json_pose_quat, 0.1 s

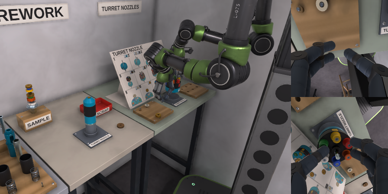R 356 -149 156, -14 12 -98, -77 61 19, 36, tips 0 -27 146, 12 26 147, -12 26 147. L 349 35 92, 0 0 -100, -48 -88 0, 15, tips 0 16 145, 12 -16 146, -12 -16 147. Base. Camera -11 961 602, 39 -80 -46, -88 -47 6
{"right": {"position": [0.356, -0.149, 0.156], "rotation": [0.039, 0.433, -0.896, -0.085], "gripper": 0.036, "thumb": [0.000, -0.027, 0.146], "index": [0.012, 0.026, 0.147], "middle": [-0.012, 0.026, 0.147]}, "left": {"position": [0.349, 0.035, 0.092], "rotation": [0.000, 0.969, -0.246, -0.002], "gripper": 0.015, "thumb": [0.000, 0.016, 0.145], "index": [0.012, -0.016, 0.146], "middle": [-0.012, -0.016, 0.147]}, "base": [0.000, 0.000, 0.000]}

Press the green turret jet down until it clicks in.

{"right": {"position": [0.355, -0.150, 0.148], "index": [0.012, 0.027, 0.147], "middle": [-0.012, 0.025, 0.147]}, "left": {"position": [0.348, 0.035, 0.092], "thumb": [0.000, 0.017, 0.145], "index": [0.012, -0.016, 0.147], "middle": [-0.012, -0.015, 0.147]}}
